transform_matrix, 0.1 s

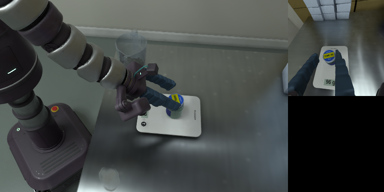R 606 381 870, 43 62 -66, 83 -56 1, 68. Camera 905 34 1503, -48 37 -79, 62 79 -1
matrix: 0.367 0.827 0.426 0.606 0.547 -0.562 0.620 0.381 0.752 0.006 -0.659 0.870; gripper: 0.068

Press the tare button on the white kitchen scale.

matrix: 0.372 0.822 0.432 0.583 0.544 -0.570 0.615 0.343 0.752 0.006 -0.659 0.873
